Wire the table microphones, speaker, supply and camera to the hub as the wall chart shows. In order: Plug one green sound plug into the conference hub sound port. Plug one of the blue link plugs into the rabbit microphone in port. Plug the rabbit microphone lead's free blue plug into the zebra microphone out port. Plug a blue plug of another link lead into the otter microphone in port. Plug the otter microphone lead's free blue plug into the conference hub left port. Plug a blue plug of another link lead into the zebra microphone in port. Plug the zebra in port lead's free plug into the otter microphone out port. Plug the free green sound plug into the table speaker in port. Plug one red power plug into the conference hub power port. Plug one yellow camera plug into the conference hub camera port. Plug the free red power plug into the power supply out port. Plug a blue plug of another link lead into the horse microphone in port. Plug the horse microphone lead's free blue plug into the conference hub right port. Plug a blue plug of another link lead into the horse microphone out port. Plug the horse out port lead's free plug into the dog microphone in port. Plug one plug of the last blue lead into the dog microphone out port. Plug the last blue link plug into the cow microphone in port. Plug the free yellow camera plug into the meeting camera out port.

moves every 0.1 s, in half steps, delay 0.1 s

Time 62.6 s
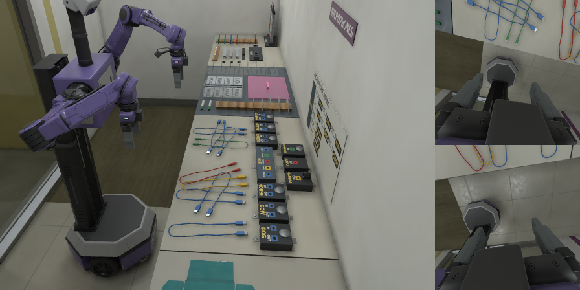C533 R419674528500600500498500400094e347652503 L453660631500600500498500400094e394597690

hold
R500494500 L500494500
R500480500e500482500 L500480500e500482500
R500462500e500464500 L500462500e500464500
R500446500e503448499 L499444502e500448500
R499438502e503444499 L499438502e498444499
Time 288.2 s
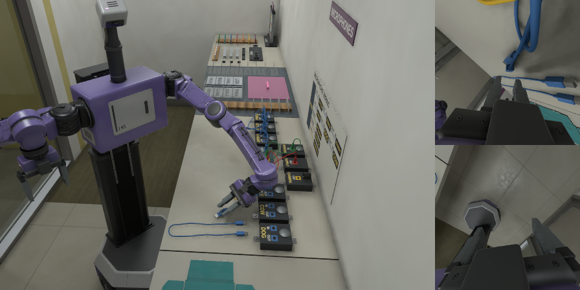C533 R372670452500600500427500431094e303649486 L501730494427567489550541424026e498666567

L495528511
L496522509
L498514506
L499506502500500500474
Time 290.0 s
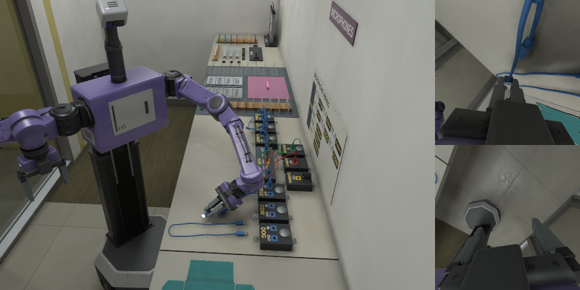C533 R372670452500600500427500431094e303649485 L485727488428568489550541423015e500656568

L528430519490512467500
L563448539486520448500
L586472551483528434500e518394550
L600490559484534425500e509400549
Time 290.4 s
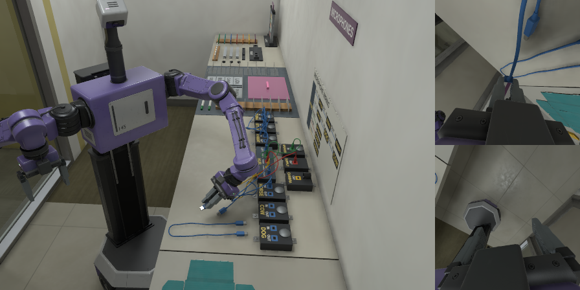C533 R372670452500600500427500431094e303649485 L490717491442581490551526418015e504639574

L606498560488538420500e500410543
L608500561493540419500e489414536
L610500562496542418500e480418530
L610498562503542418500e470422521
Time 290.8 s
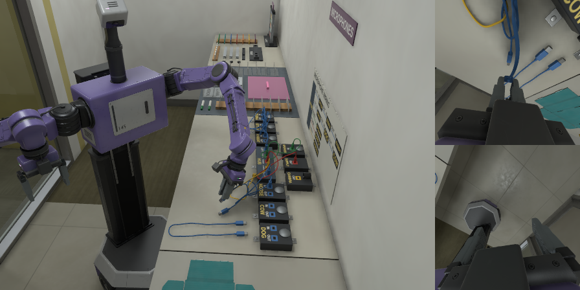C533 R372670452500600500427500431094e303649485 L507716501481598492537499407015e503625581

L610496562506542418500e460428510
L615496561512540419500e453438495
L619500559515538422500e448452480
L626512552517534430500e457478467
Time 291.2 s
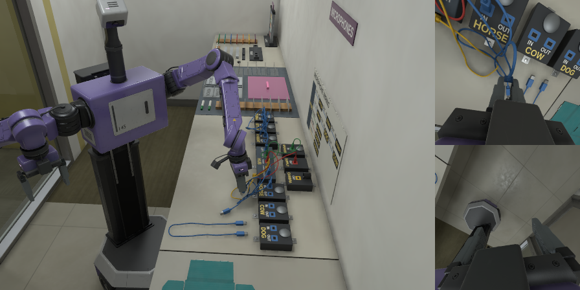C533 R372670452500600500427500431094e303649485 L525716511525597494511491401015e496614581

L625526539516528443500e471504460
L603530525512518460500e487520465
L575526513508510477500
L542516506503504488500
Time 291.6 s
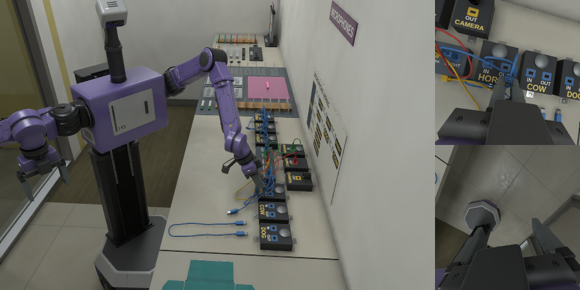C533 R372670452500600500427500431094e303649486 L544720517552585496494499400015e493616576

hold
hold
L500502500
hold
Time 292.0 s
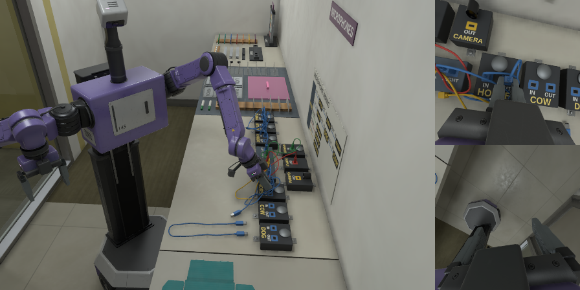C533 R372670452500600500427500431094e303649486 L548721518555583496493500400015e494617575

hold
hold
L499504502502500504500
L499510502506500506500
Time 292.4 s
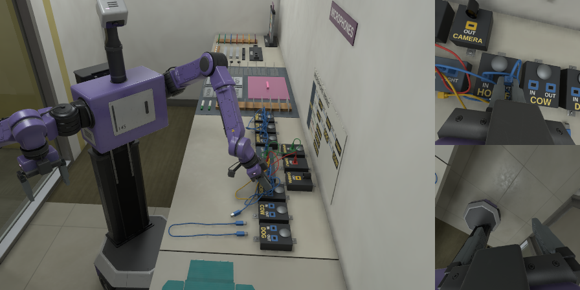C533 R372670452500600500427500431094e303649486 L548721518555583496493500400015e494617575

L499514502
L500514500
L500514500
L500514500
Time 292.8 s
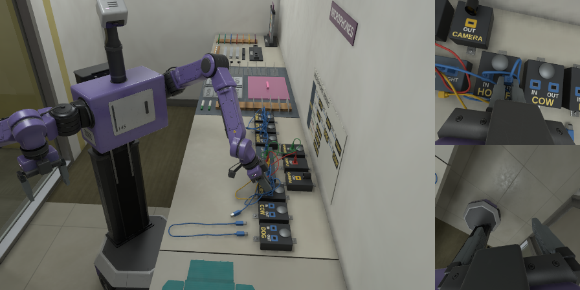C533 R372670452500600500427500431094e303649486 L548723518553585498493502400015e495619575

L500510500
hold
hold
L497518501501500498500
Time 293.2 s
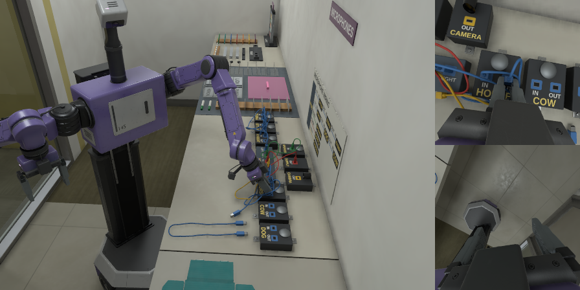C533 R372670452500600500427500431094e303649486 L548725518553585498493502400015e495620574

L497530501501500496500
L494540501
L494540501
L494544501
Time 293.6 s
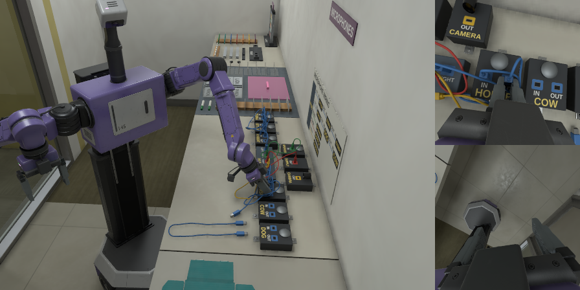C533 R372670452500600500427500431094e303649486 L548726518557582498493502400015e492621571

L494544501503498507500
L494540501
L494536501
L496526502
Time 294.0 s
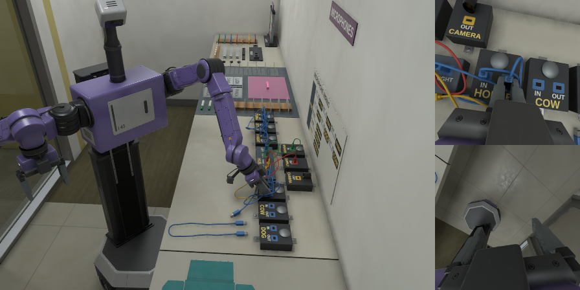C533 R372669452500600500427500431094e303649486 L548727518559581498493503400015e492622569

L499514502e517504514
L499504502
L502498501
L500496500
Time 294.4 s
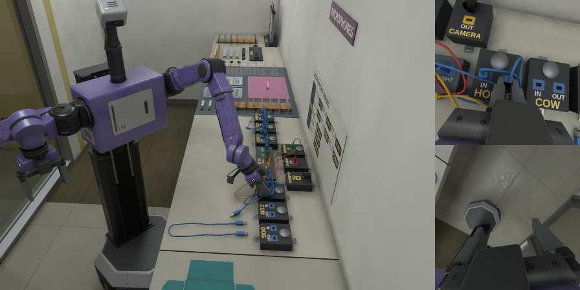C533 R372670452500600500427500431094e303649486 L548727518557582499493503400015e493621571

hold
L500496500
hold
hold
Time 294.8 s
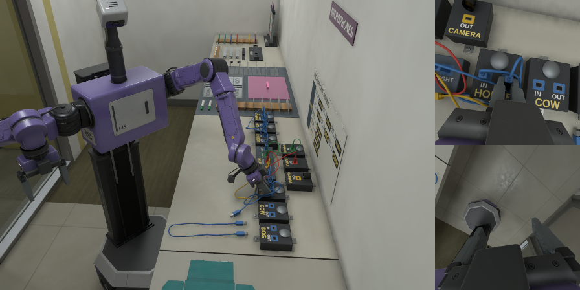C533 R372670452500600500427500431094e303649486 L548727518555583499493503400015e494621572

L500496500498500499513
hold
L499498502
hold
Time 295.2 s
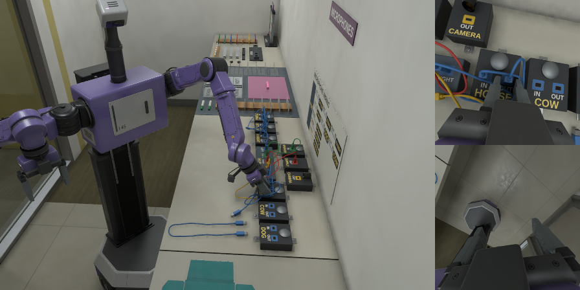C533 R372670452500600500427500431094e303649486 L548727518555583498493503400028e494621572

L496494499
L487482501
L466456501
L440426504e467436524
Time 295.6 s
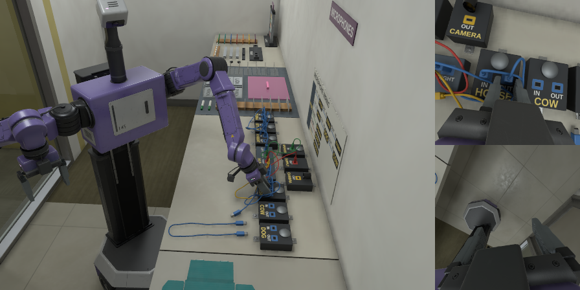C533 R373670452500600500427500431094e303649486 L547725518555583498493503400028e492618573

L426398514501502503500e463416545
L427382531501506506500e468406575
L447386563503512509500e486410608
L470408597506520516500
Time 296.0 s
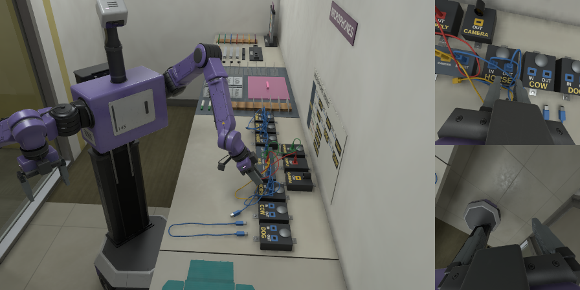C533 R372670452500600500427500431094e303649485 L536709520554584497491502400028e487603583

L489432629506528520500
L497448646505532525500
L499462636504532524500e535494695
L496474605502524518500e527510656
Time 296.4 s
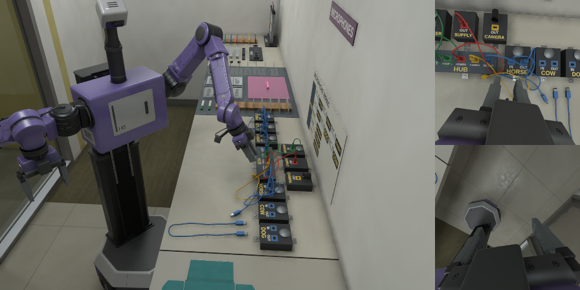C533 R372670452500600500427500431094e303649485 L534697541544589492476503403028e491596613

L495484573503518514500
L497488555503514509500
L499488549502512508500
L499490549502512508500e517540590
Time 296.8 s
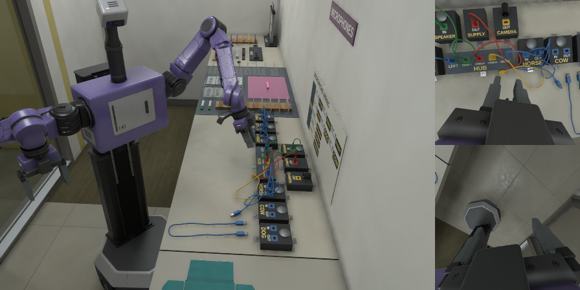C533 R372670452500600500427500431094e303649486 L533693554536593488465502406028e493599631

L498490551501512510500e551602619
L497488548499512509500e575672638
L503488547500512507500e571708633
L507488548499510504500e548704598
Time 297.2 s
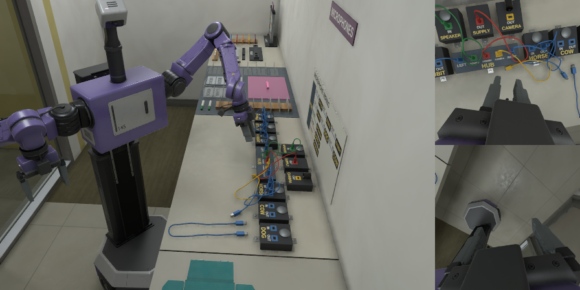C533 R372670452500600500427500431094e303649486 L532691562530594485458499409028e503621652

L506486549499510504500e521684571
L501486549501510506500
L500486550501510506500
L501482565499514509500e481646526
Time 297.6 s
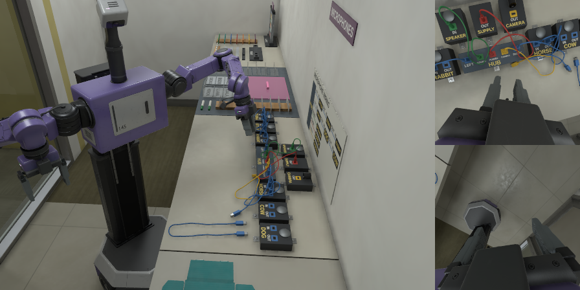C533 R372670452500600500427500431094e303649485 L533689570526595483452497412028e505650662

L503474598498522513500e458652535
L504466632496530517500e434632545
L502462657495536518500e421588556
L502458661493538517500e419548557
